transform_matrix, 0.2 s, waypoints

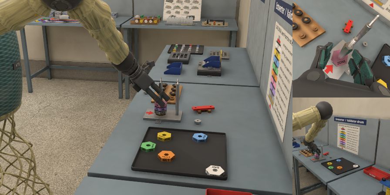R 758 56 87, 61 27 -74, 40 -92 0, 59. Base. Camera 799 -1257 591, -7 93 -36, 100 7 -1
matrix: 0.683 0.395 0.614 0.758 0.291 -0.918 0.268 0.056 0.670 -0.005 -0.742 0.087; gripper: 0.059
base: 0.000 0.000 0.000

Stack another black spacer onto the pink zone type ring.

matrix: 0.681 0.403 0.612 0.727 0.296 -0.915 0.274 0.046 0.670 -0.005 -0.742 0.101; gripper: 0.056
